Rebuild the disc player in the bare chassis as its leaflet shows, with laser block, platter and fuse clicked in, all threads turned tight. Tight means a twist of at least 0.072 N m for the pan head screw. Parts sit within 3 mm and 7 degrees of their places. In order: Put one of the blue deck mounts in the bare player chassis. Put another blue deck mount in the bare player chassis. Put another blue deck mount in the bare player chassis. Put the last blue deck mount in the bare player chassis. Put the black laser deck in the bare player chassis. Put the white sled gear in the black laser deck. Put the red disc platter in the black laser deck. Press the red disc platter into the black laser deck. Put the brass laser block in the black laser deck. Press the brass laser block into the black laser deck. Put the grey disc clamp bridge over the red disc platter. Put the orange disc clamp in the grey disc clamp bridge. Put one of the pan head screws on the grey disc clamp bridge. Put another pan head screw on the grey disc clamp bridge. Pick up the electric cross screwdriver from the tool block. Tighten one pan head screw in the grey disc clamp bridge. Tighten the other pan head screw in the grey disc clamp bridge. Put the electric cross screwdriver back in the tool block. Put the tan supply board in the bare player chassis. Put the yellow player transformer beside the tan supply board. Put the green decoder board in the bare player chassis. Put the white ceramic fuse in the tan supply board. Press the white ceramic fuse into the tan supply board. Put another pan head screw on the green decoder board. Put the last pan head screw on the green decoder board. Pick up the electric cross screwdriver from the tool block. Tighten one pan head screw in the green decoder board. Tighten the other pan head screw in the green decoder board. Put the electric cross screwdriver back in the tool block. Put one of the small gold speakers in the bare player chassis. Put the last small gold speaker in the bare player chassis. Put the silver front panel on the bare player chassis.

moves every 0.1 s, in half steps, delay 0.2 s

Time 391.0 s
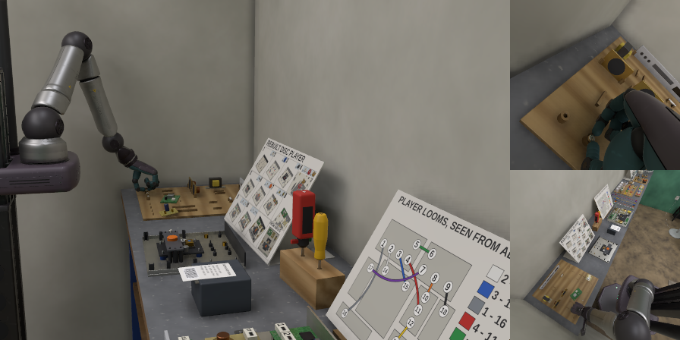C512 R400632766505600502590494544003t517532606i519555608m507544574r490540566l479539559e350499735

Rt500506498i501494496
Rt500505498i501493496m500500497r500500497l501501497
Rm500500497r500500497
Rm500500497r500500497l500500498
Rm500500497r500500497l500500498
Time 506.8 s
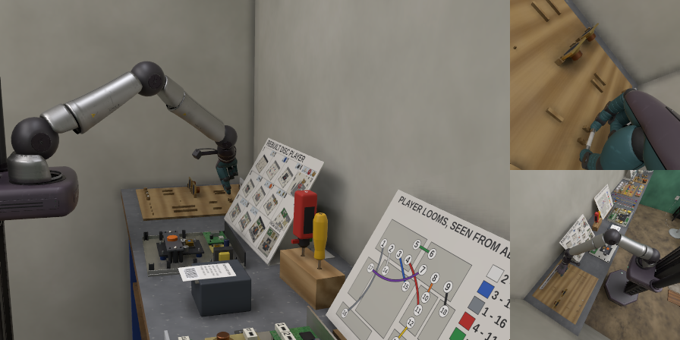C512 R475617727521598506474499597015t515526624i515568625m506545563r490542556l478542551e423513650

R499470328e493434395
R504476325
R509482325499502502500
R513486324
R513492324
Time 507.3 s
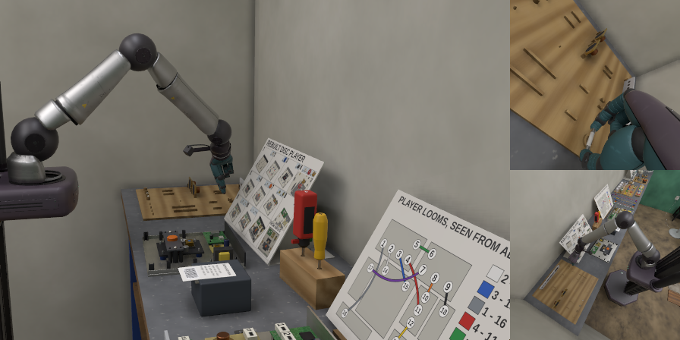C512 R474611697522597506475500597015t515526624i515568625m506545563r490542556l478542551e421499627

R513496324e492478418
R511500325
R511504325
R508510327498502499500
R506516326
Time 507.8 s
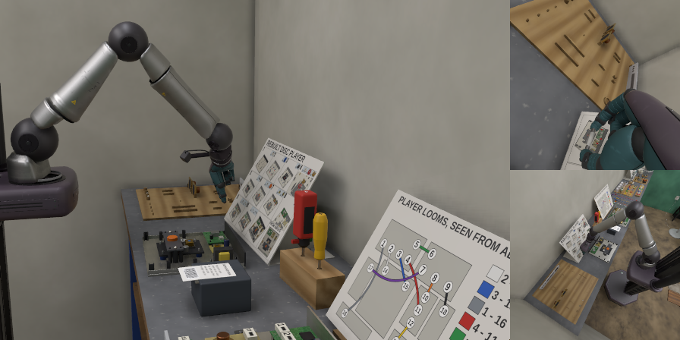C512 R477610662521598506476500597015t515526624i515568625m506545563r490542556l478542551e420495609

R502522327e501510429
R498530332e507520431
R495542350e514528435
R494552372e519536441
R493556414e523538455
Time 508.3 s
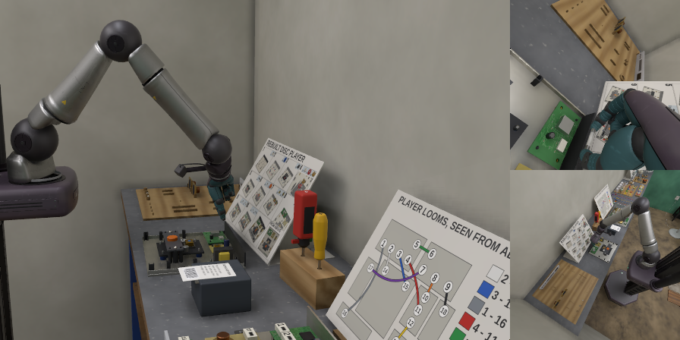C512 R478615624521598505477500597015t515526624i515568625m506545563r490542556l478542551e420497594

R495552450e522536471
R496536480e517524486
hold
hold
hold
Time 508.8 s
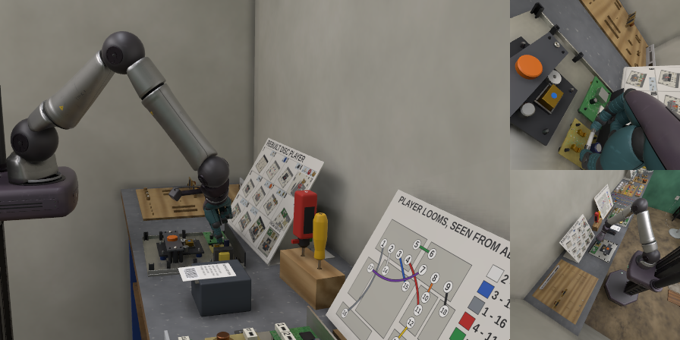C512 R477624612521598505476500597015t515526624i515568625m506545563r490542556l478542551e424503588

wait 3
R497500501
R499500504
hold
hold
R498498499
hold
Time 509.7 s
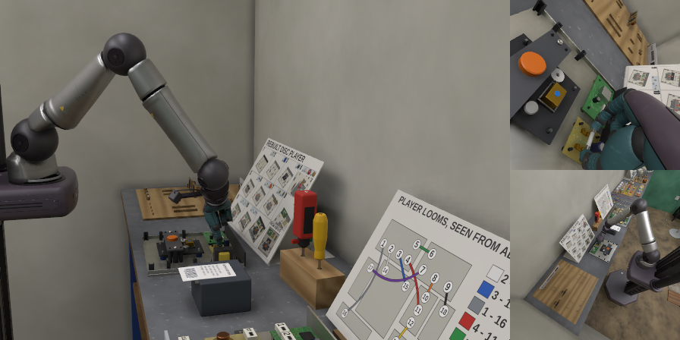C512 R477625613521598505477500597015t515526624i515568625m506545563r490542556l478542551e424503588

hold
R496500499506498502500
R497502497508494502500
R497506497508494502500
R496510499
R498512499
R498512499
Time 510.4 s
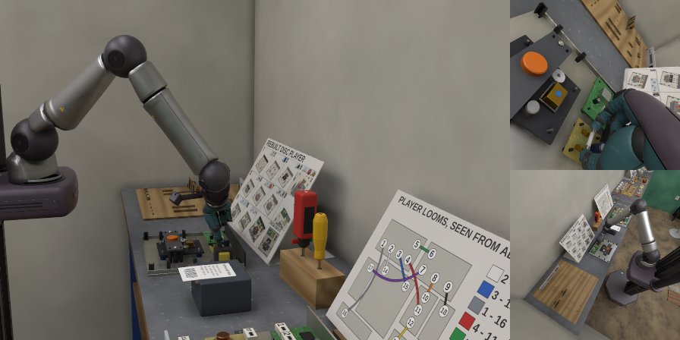C512 R476625613520598509474497596015t515526624i515568625m506545563r490542556l478542551e425505586

R498508499
R498504499
hold
hold
hold
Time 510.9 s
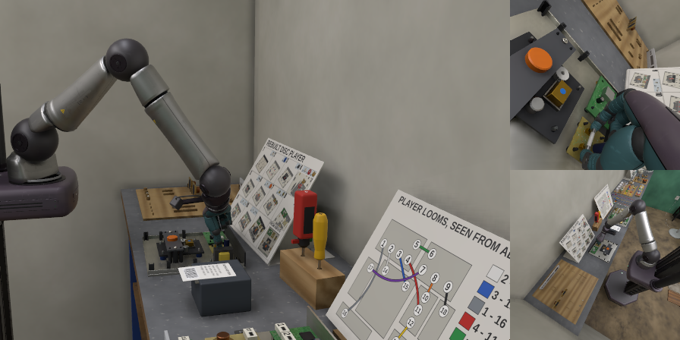C512 R476627613520598509474496596015t515526624i515568625m506545563r490542556l478542551e426506586

Rt501509498i501491498r500501500
Rt500503499i500497499
Rt500499500i500501500r500499500
Rt500497500i500503500r500499500
Rt500496500i500503500
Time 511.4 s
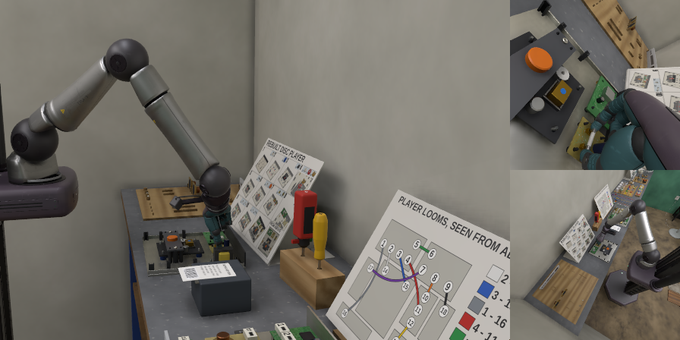C512 R476627613520598509474496596017t515525624i515569625m506545563r490542556l478542551e426506586

hold
Ri500502500m500499504r500499502l500499501
Rt500498500m500498507r500499506l501498505
Rm500498507r500499505l500499504
Rm500500506l500499502
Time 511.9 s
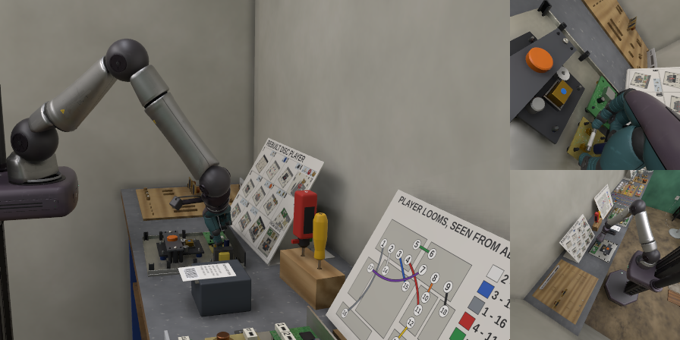C512 R476627613520598509474496596022t515521624i515573625m506544567r490540559l478541552e426506586

Rm500500504r500500502l500499504
Rr500500502l501499504
R498496499m500500502r500500502l501500504
R498482499r500500502
R498468499r500500502
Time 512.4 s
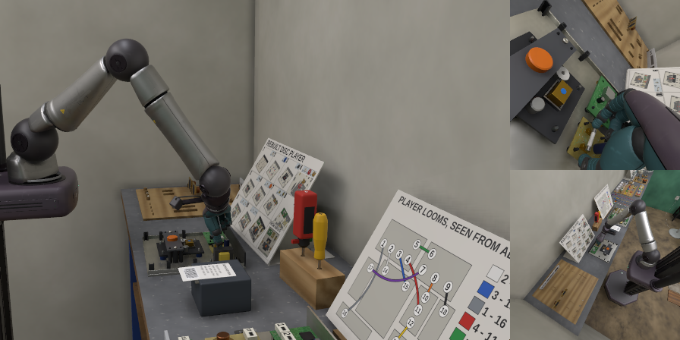C512 R476627613520598509474496596023t515520624i515573625m506543574r490540563l479539559e426506586

R498470499r500500502
hold
hold
hold
hold
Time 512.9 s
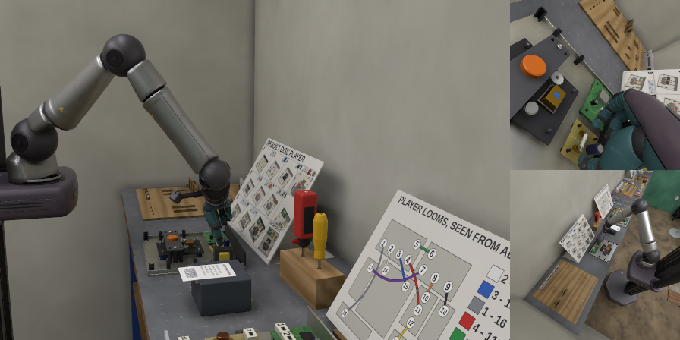C512 R476623612520598509474496596023t515520624i515573625m506543574r490540566l479539560e424504587

R497498501496502499500t500511500i500489500
R499500502494504498500
Rt501510500i501488500
Rt501502500i501495500
Rt500502500i500497500
Rt500502500
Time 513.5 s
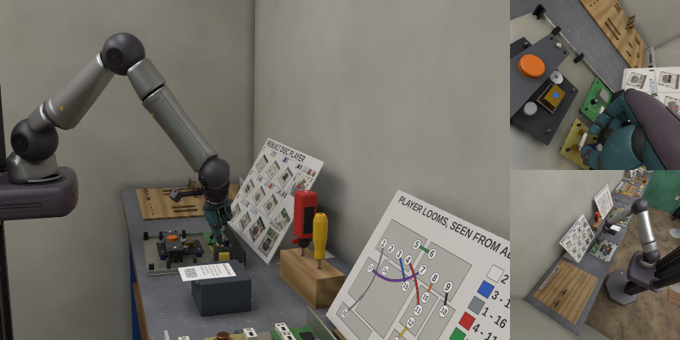C512 R477623613520598506476499597006t515531624i516561625m506543574r490540566l479539560e423503588

R497504501t500503500i500499500
R497510501t500501500i500497499
R497516501t500505499i501492498m500500498r500500498l500500498
R498518499t500501500i500499500m500501500r500501500l500499500
Rt501506499i501496499m500500499r500500499l500500499
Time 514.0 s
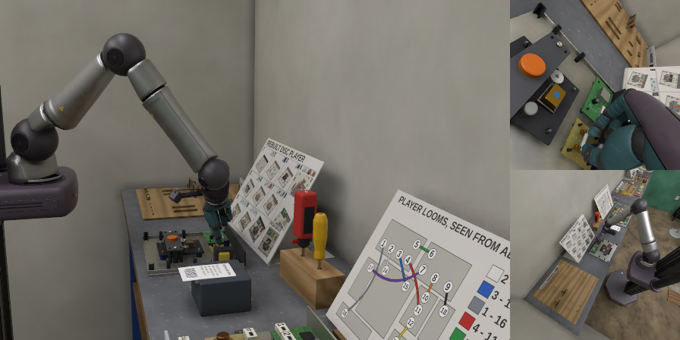C512 R477625613520598506475499597002t515533624i516557625m506543574r490540565l479539559e424504587

Rt501509497i501494498m500500497r500500497l501500497
hold
Rt501506498i500498499m500500497r500500497
Rt501503499i499503501m500500497r500500497l500500498
Rt501501500i499504502m500500497l500500498
